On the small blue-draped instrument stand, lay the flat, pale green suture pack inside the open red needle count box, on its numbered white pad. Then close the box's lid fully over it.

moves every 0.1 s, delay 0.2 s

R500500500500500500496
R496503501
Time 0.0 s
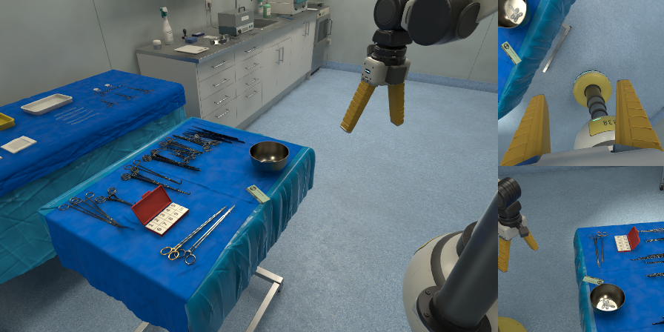C534 R571585416500600500597500525111e608465332

R489507502500498500485
R478513503500497500500
R468520505500496500477
R461525506500495500500
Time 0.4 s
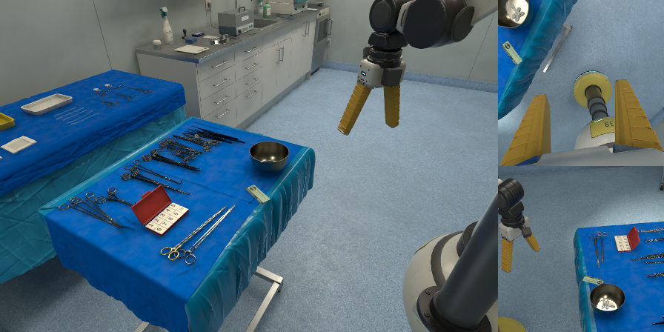C534 R566588417500600500596500527096e606466337

R456528507500494500486
R454528507500493501500
R455527507500493501488
R455528507499494501500
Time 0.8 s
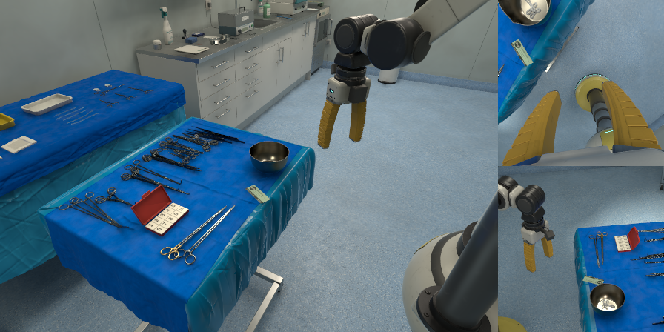C534 R546601420501600500593499536067e594469352

R455528507499494501490
R454529507500494501500
R455528506500494501493
R456528507500494501500
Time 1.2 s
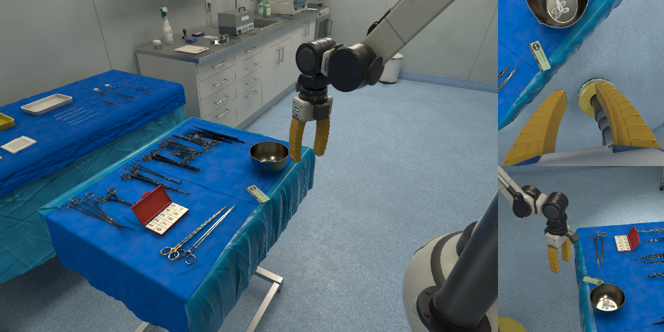C534 R530611422501600500590499543052e579477365

R456528507500494501496
R457526507500494501500
R459525506500495501500
R467521505500496501500
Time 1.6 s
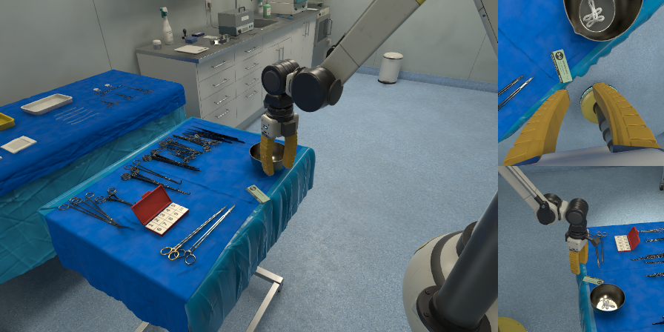C534 R509625425501600500585499552043e565488373

R476515503500497501500
R486508502500498501500
hold
hold
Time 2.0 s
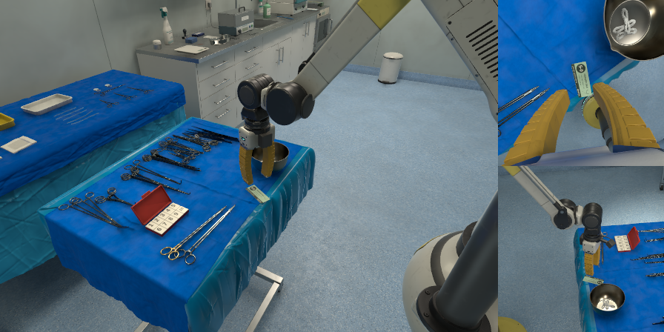C534 R500630427500600500583500555043e557496376

R500500500
hold
R500502500
R501508500
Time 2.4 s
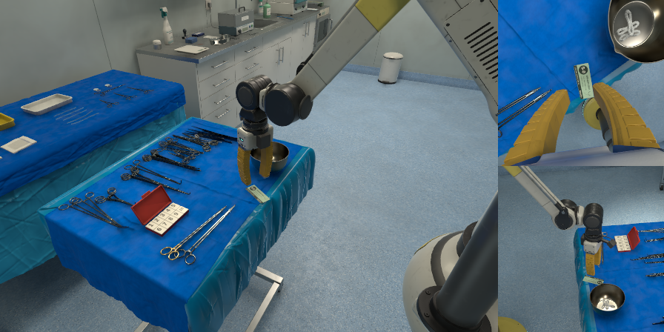C534 R500630427500600500583500555043e557496376

R500517500
R500527500
R500532500
R500528500
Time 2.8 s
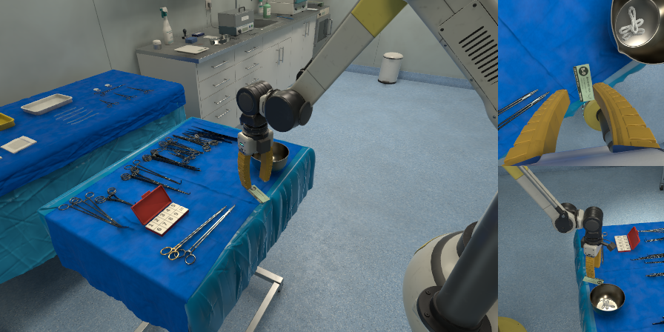C534 R500639427500600500583500555043e554500379

R500518500
R500509500
hold
hold
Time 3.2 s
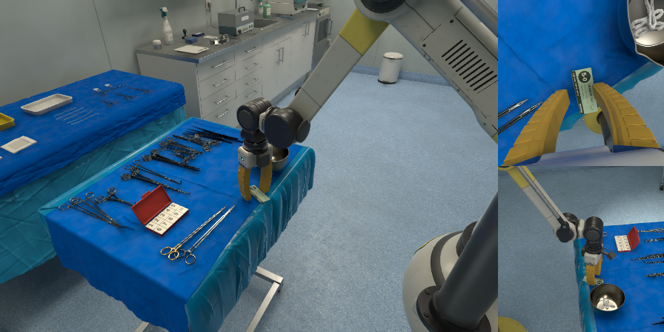C534 R500645427500600500583500555043e551505382

R500502500500500500490
R500502500500500500490
R500502500500500500490
R500502500500500500490
R500502500500500500490
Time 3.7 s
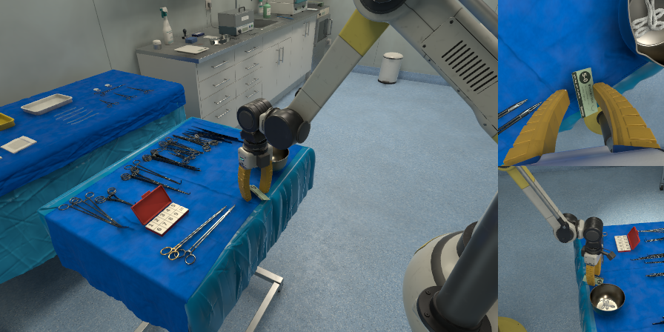C534 R500645427500600500583500555036e551505382

R500501500500500500490
R500501500500500500490
hold
R500501500500500500473
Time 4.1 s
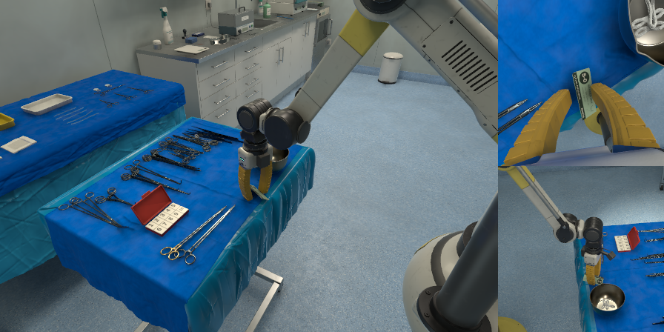C534 R500645427500600500583500555027e551505382

hold
hold
R500500500
hold
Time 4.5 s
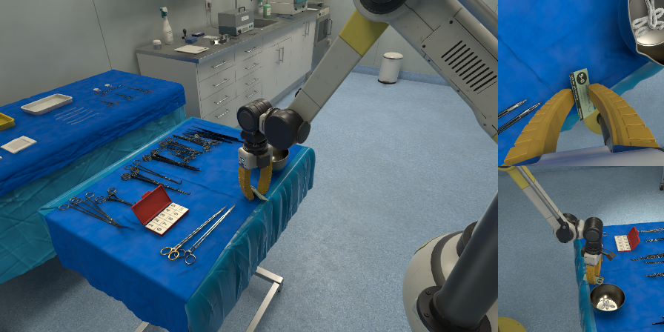C534 R500645427500600500583500555026e551506382

hold
hold
hold
R499494500
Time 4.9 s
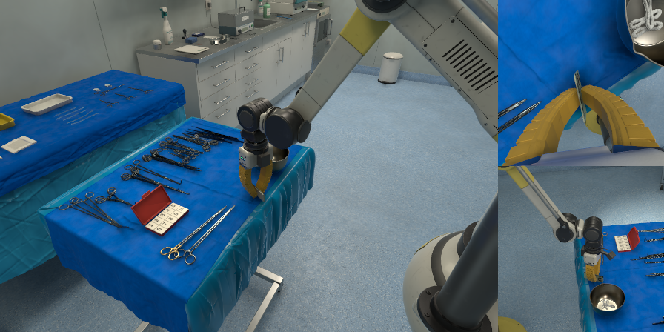C534 R500645427500600500583500555001e551505381

R497485499500501500500
R489475495500506499500
R481469491501512499500
R473470488501516498500
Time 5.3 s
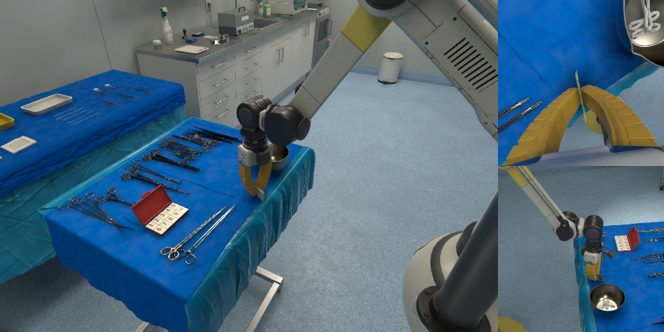C534 R499641426500600500584500554001e552502379

R469473486501518498500
R468478485501518498500
R467482484500519498500
R466488484500518499500
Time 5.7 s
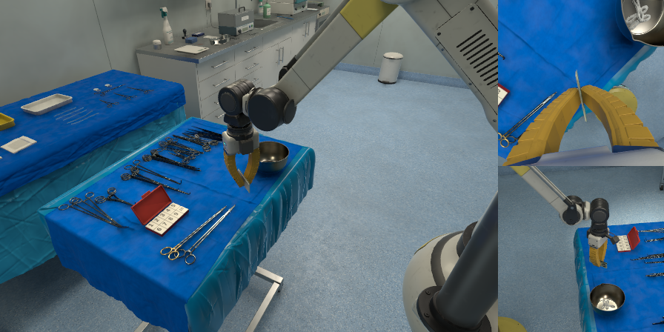C534 R486627420504600501595496530001e551498372

R464492484500518499500
R464495483500518498500
R464496483500519498500
R464498483500519498500
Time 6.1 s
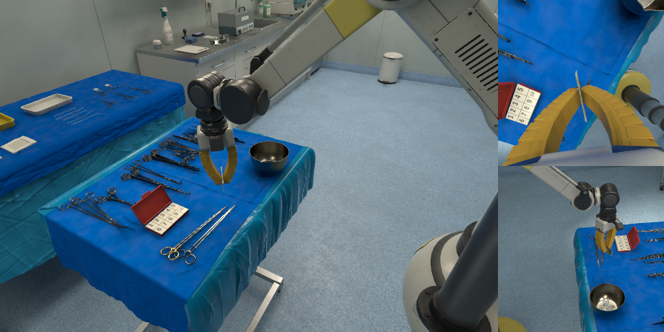C534 R471623413508600500600492503001e544502368

R464500483500519499500
R464502483499518499500
R464503483499518499500
R466505485500518498500
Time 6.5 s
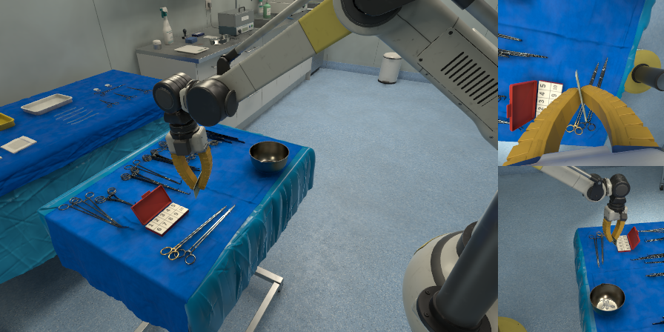C534 R456623406511599497597489476001e537511366

R470507486500516498500
R476507489499513499500
R483506492499509500500
R492504496
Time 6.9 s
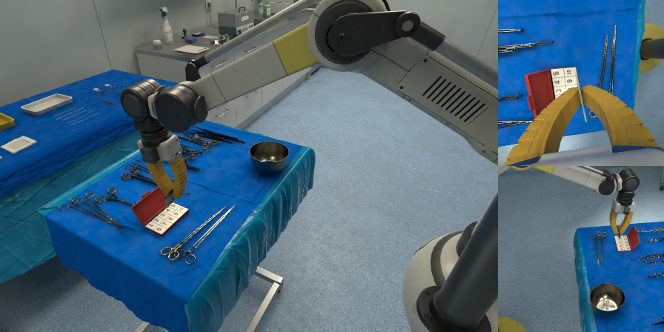C534 R445625400513599494589486456001e529522364

R498501499500501501500
R500500500
hold
R500502500
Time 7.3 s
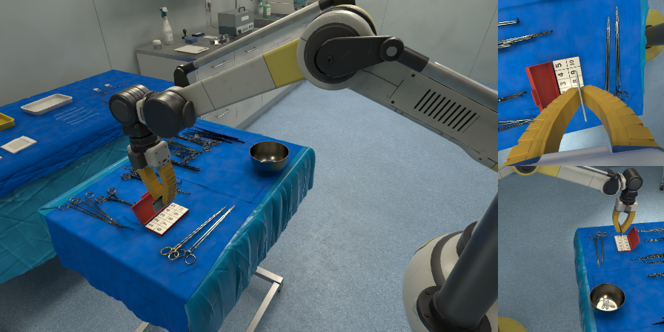C534 R441626399512599493586486451001e528524364

R501508501
R502515503500501500500
R502524504
R501530503501502500500
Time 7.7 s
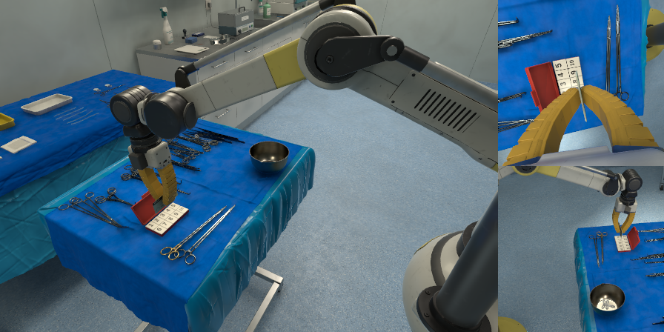C534 R442628399512599493586486451001e528526365

R501528501
R500520500500500500512
R500510500
hold
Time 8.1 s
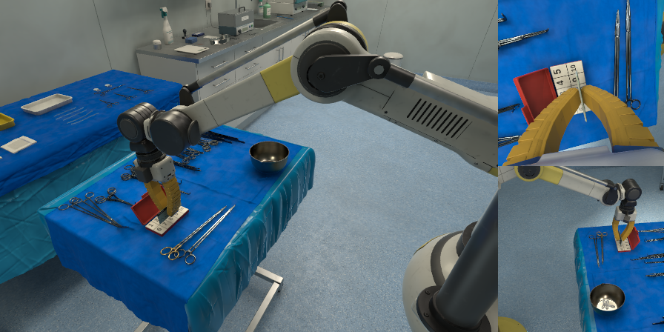C534 R442640400512599493585486449001e526532366

hold
hold
hold
R500500500500500500525
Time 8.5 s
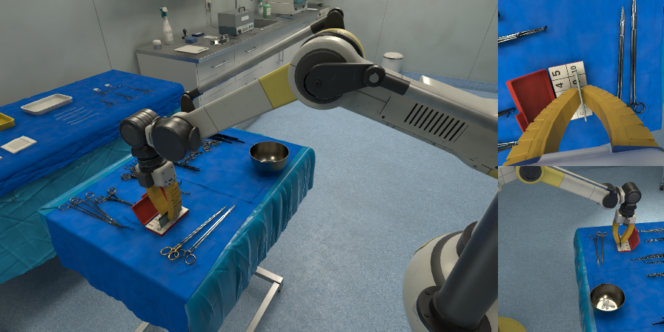C534 R442641400512599493585486450018e526533366

R499500501501500502500
R498500502503500504500
R497500502504500505500
R495500502504500506500
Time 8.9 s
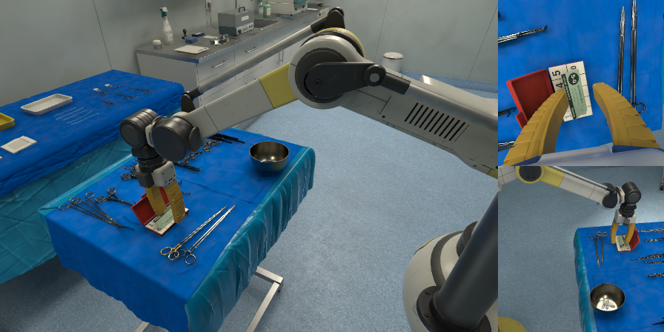C534 R442641400509599495586489450045e526531366

R495500503503500506500
R497499503503500505500
R498499501
R499500500
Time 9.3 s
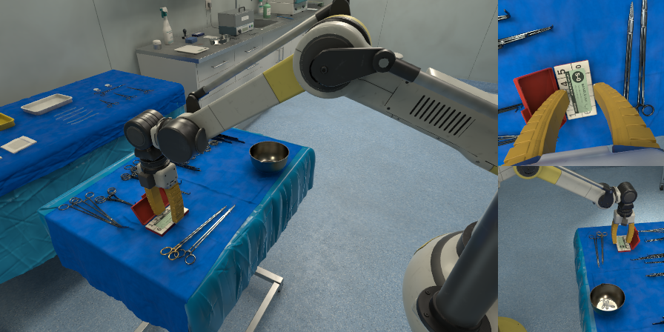C534 R440641401502600499586498449045e528527365

hold
hold
R500493499500500501519
R500484499
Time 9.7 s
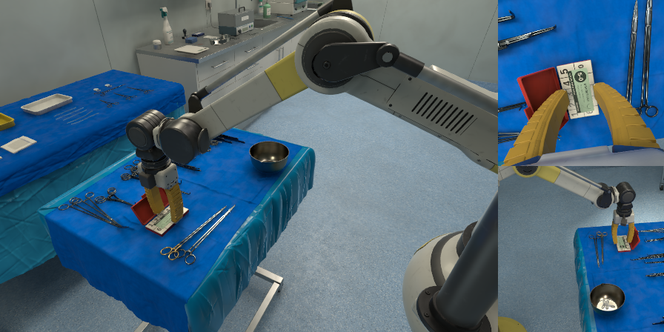C534 R440641402500600500586500449045e528526365

R501473499500500500500
R501467500
R494469503
R487478508
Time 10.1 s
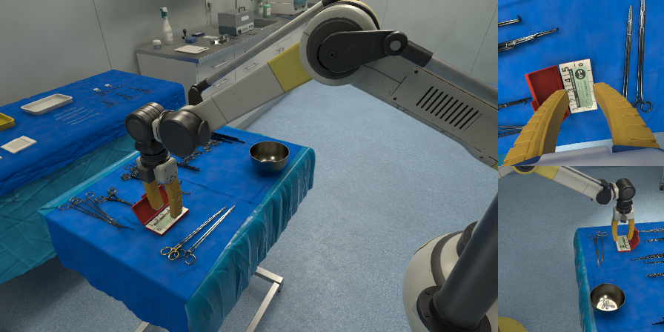C534 R440631401500600500586500449063e530520363

R478491514
R473502517
R478514513
R488523506
